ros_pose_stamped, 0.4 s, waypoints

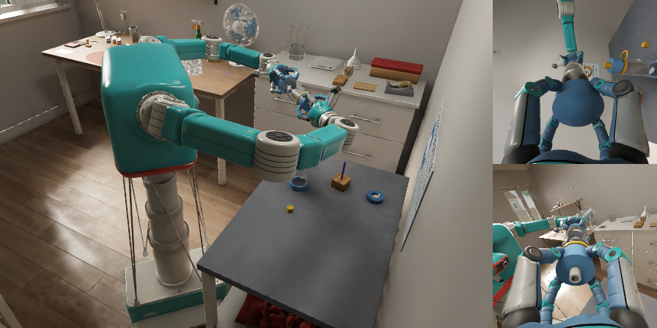R 489 -182 320, 0 100 -2, 47 -2 -88, 44, tips 0 -28 122, 29 0 122, 0 29 122, -28 0 122. L 492 -15 316, 0 -100 0, -76 0 -65, 58, tips 0 38 123, 33 0 122, 0 -33 122, -39 0 123. Base. Camera -20 -1099 810, 26 77 -58, 95 -31 1
right_pose: {position: {x: 0.4890, y: -0.1816, z: 0.3198}, orientation: {x: -0.694, y: -0.170, z: -0.169, w: 0.679}}
right_gripper: {position: 0.0436}
right_thumb: {thumb_x: 0.0000, thumb_y: -0.0278, thumb_z: 0.1216}
right_index: {index_x: 0.0289, index_y: 0.0000, index_z: 0.1221}
right_middle: {middle_x: 0.0000, middle_y: 0.0292, middle_z: 0.1219}
right_ring: {ring_x: -0.0280, ring_y: 0.0000, ring_z: 0.1222}
left_pose: {position: {x: 0.4922, y: -0.0151, z: 0.3158}, orientation: {x: 0.297, y: -0.643, z: 0.640, w: 0.298}}
left_gripper: {position: 0.0579}
left_thumb: {thumb_x: 0.0000, thumb_y: 0.0382, thumb_z: 0.1226}
left_index: {index_x: 0.0330, index_y: 0.0000, index_z: 0.1220}
left_middle: {middle_x: 0.0000, middle_y: -0.0332, middle_z: 0.1220}
left_ring: {ring_x: -0.0385, ring_y: 0.0000, ring_z: 0.1225}
base: {forward: 0.0000, left: 0.0000, turn_left: 0.000}

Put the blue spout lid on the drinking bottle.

right_pose: {position: {x: 0.4891, y: -0.1808, z: 0.3203}, orientation: {x: -0.704, y: 0.093, z: 0.095, w: 0.697}}
right_gripper: {position: 0.0286}
right_thumb: {thumb_x: 0.0000, thumb_y: 0.0039, thumb_z: 0.1027}
right_index: {index_x: -0.0151, index_y: 0.0010, index_z: 0.0901}
right_middle: {middle_x: -0.0020, middle_y: -0.0159, middle_z: 0.0890}
right_ring: {ring_x: 0.0170, ring_y: 0.0010, ring_z: 0.0882}
left_pose: {position: {x: 0.4917, y: -0.0175, z: 0.3153}, orientation: {x: 0.033, y: -0.704, z: 0.708, w: 0.038}}
left_gripper: {position: 0.0429}
left_thumb: {thumb_x: 0.0000, thumb_y: 0.0013, thumb_z: 0.1051}
left_index: {index_x: -0.0117, index_y: 0.0000, index_z: 0.0941}
left_middle: {middle_x: 0.0000, middle_y: 0.0116, middle_z: 0.0932}
left_ring: {ring_x: 0.0107, ring_y: 0.0000, ring_z: 0.0931}
base: {forward: 0.0001, left: 0.0000, turn_left: 0.000}
